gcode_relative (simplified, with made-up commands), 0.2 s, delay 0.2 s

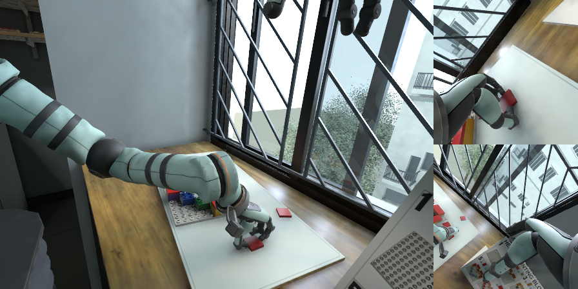R 469 -171 402, 0 0 -100, 100 0 0, 81, tips 13 -10 103, 18 89 104, 3 90 105. L 555 -35 6, 0 1 -100, -100 1 0, 16, tips 14 -19 90, 14 -60 91, 5 -37 58. Camera 296 -316 356, 47 82 -33, 88 -48 5

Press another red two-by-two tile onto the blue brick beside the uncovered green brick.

T2 G91 G1 X-0.4 Y2.4 Z20.7 A0.0 B0.0 C0.0 S1.1
T2 M100 (thumb) 0.0 -1.3 -0.1
T2 M100 (middle) 0.0 -0.1 -1.3
